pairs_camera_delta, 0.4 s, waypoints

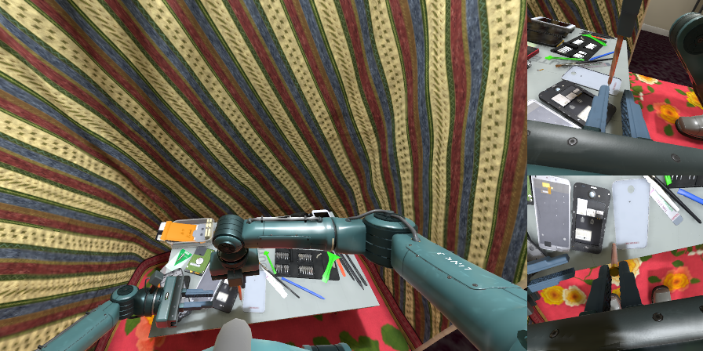R -67 286 545, 1 80 59, 99 -8 9, 12. L -154 345 572, 97 10 22, 12 60 -79, 17. Base. Camera 955, 0 -79 -61

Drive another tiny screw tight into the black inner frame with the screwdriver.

R: position x=-37 y=+13 z=-15 rotation rx=+0.1 ry=+0.0 rz=+0.0 grip=-12 | L: position x=+0 y=+0 z=+0 | base forward=+0 left=+0 turn_left=+0.0
